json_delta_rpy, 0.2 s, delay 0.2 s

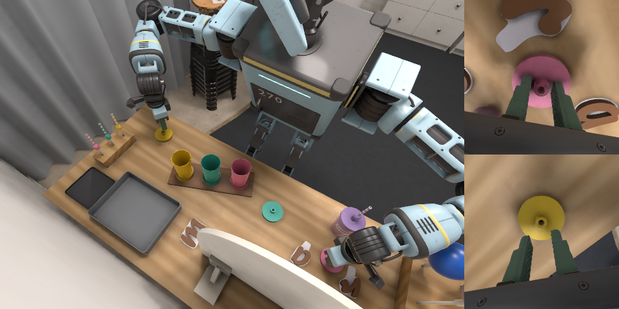R 339 -393 71, 0 0 -100, -50 -87 0, 26. L 421 386 23, 0 0 -100, 74 -67 0, 27. Base. Camera 720 159 814, -47 -27 -84, -55 84 4

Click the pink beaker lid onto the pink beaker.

{"left": {"position": {"x": 0.2, "y": -0.1, "z": 4.7}, "grip": 0.12}}
